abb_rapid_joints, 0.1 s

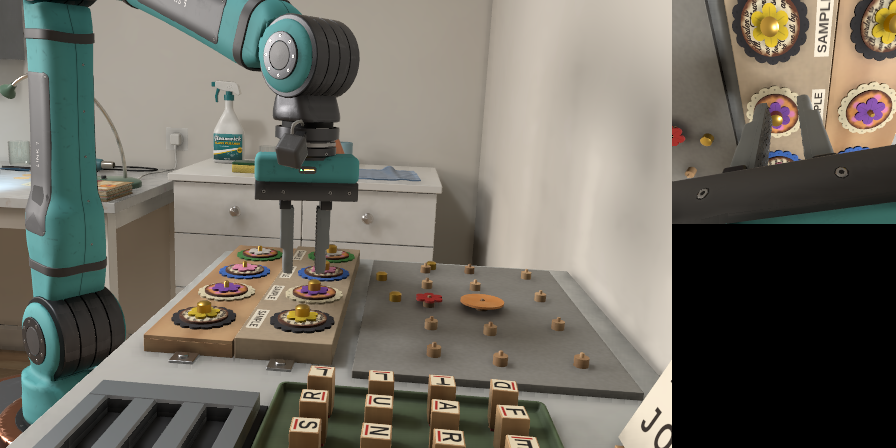R joints 20 -4 114 0 70 -136, 565 -182 70, 0 -1 -100, -90 -44 0, 25. Camera 847 -838 264, -34 92 -21, 93 36 3
MoveAbsJ [19.7,-4.1,113.8,-0.4,70.2,-135.7], vmax, fine, tool0;
g_MoveTo 25.0;

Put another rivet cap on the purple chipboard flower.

MoveAbsJ [13.7,-1.6,111.1,-0.1,70.4,-135.3], vmax, fine, tool0;
